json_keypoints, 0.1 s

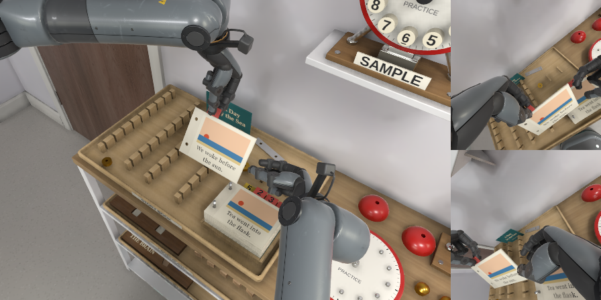R 620 -115 187, -13 97 -22, 86 0 -52, 18, tips 17 29 123, 25 64 125, 6 64 124, -13 40 66. L 639 26 249, -48 -6 -88, -87 -10 48, 0, tips 16 -41 123, 24 -54 124, 6 -54 125, -13 -42 56. Base. Camera 252 -340 727, 50 43 -75, 67 -74 2
{"right": {"points": [635.5, -231.7, 212.6, 603.8, -115.4, 196.6, 636.6, -115.5, 176.8], "thumb": [16.6, 29.4, 123.4], "index": [25.1, 64.2, 124.5], "middle": [5.6, 64.2, 124.1], "ring": [-13.1, 40.1, 66.4]}, "left": {"points": [696.4, 32.2, 353.8, 630.1, 24.6, 253.6, 647.4, 26.6, 243.9], "thumb": [16.3, -41.3, 123.0], "index": [24.2, -54.5, 124.4], "middle": [5.6, -53.6, 124.5], "ring": [-13.5, -41.9, 56.4]}, "base": [0.0, 0.0, 0.000]}

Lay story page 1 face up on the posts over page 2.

{"right": {"points": [637.2, -225.1, 212.7, 604.7, -108.9, 198.8, 638.3, -108.0, 180.4], "thumb": [16.7, 29.4, 123.3], "index": [24.9, 64.0, 124.6], "middle": [5.6, 64.3, 124.1], "ring": [-13.2, 40.2, 66.1]}, "left": {"points": [696.5, 32.3, 353.8, 630.1, 24.6, 253.6, 647.5, 26.6, 244.0], "thumb": [21.5, -72.0, 106.3], "index": [23.1, -38.3, 117.3], "middle": [5.6, -37.0, 114.9], "ring": [-13.3, -41.9, 56.4]}}
